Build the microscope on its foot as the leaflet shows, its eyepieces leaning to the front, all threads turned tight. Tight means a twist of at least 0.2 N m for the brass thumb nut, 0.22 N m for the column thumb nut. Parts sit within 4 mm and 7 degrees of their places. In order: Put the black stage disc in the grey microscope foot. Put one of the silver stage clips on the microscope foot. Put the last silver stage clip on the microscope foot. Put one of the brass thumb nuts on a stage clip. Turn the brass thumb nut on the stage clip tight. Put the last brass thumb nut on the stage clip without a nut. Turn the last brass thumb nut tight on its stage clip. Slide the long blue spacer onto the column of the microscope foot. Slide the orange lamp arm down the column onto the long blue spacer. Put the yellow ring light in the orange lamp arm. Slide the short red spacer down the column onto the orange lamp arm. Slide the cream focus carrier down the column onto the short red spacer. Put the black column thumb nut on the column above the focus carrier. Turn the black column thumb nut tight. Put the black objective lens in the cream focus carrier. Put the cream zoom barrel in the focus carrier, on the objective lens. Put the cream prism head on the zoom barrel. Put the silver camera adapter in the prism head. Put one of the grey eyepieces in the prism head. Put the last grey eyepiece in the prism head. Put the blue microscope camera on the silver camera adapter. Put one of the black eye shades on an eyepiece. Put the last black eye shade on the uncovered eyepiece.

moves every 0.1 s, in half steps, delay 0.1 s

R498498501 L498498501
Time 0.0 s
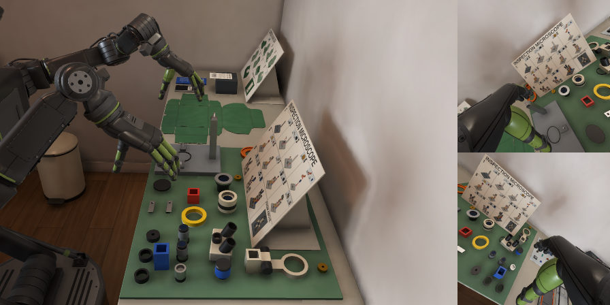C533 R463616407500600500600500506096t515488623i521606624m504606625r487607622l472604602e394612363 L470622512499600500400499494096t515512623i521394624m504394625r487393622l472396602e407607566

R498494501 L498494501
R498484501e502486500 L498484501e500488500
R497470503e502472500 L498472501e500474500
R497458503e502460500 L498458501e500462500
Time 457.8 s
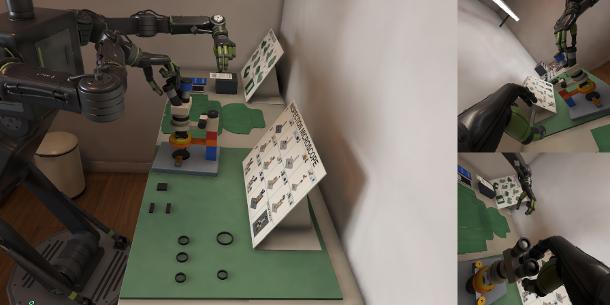C533 R459620527543590500567468566049t515515624i524579626m507578625r490541563l478540557e435590435 L501628597511586451482550584051t515486624i524420625m506420625r490459566l479461559e422599628

R488476497r500500502
R483460494502498500500r500500502
R497466470506492501500r500500502l501500501
R520486441508484502500r500499501
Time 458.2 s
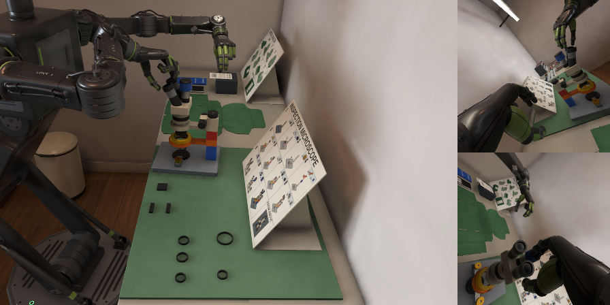C533 R457614526543590502566467568049t515515624i524579626m507578625r490541565l478540558e434588432 L501628598511586451482551584051t515486624i524420625m506420625r490459566l479461559e422599628

R542506415512478503500r500499501e445524372
R554520402515474506500l500499501e426530368
R561528397515472508500
R560528403515472506500
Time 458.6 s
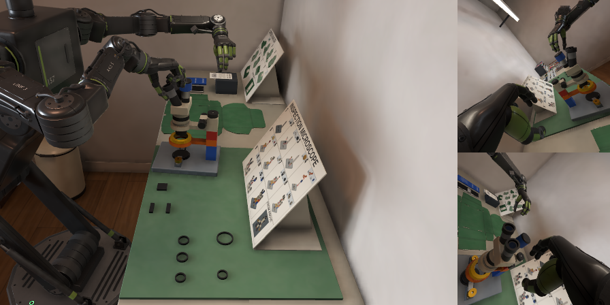C533 R468618506538591518554463575049t515515624i524579626m507578625r490540566l479539559e420593405 L501628597511586451482550584051t515486624i524420625m506420625r490459566l479461559e422598628

R552522416513474505500
R546516426511478505500
R545514428511480505500e471510475
R546516426511480505500e481554492
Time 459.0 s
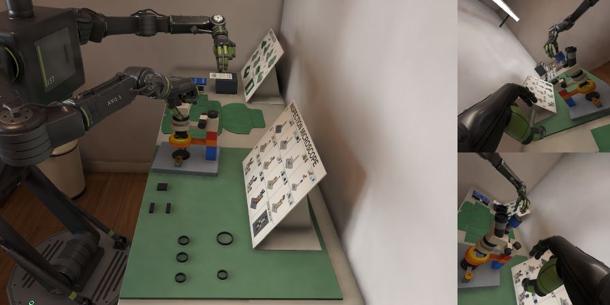C533 R479622490530590532543457579049t515515624i524579626m507578625r490540566l478539560e409594395 L501628598511586451482551584051t515486624i524420625m506420625r490459566l479461559e422599628

R544518424511478505500e488582506
R545520422511476505500e502570519
R547520423511476507500
R540516433509480504500
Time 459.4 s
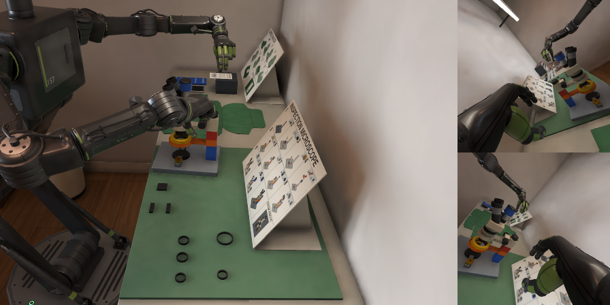C533 R491627471519588544531452582049t515515624i524579626m507578625r490540566l478539560e409607398 L501628597511586451482550584051t515486624i524420625m506420625r490459566l479461559e423599628

R530512451507484504500
R517506471504490501500
R505500487
hold
